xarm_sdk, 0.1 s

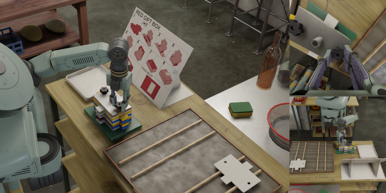R 545 235 133, 0 0 -100, 78 -63 0, 31. Base. Camera 275 -860 1126, 24 72 -65, 95 -30 3
arm.set_servo_cartesian([545.1, 234.7, 132.9, -179.9, 0.0, 51.3])
arm.set_gripper_position(217)
base.move(0.0, 0.0, 0.0)

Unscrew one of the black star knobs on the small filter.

arm.set_servo_cartesian([544.2, 234.3, 132.8, -179.9, 0.0, 78.8])
arm.set_gripper_position(177)
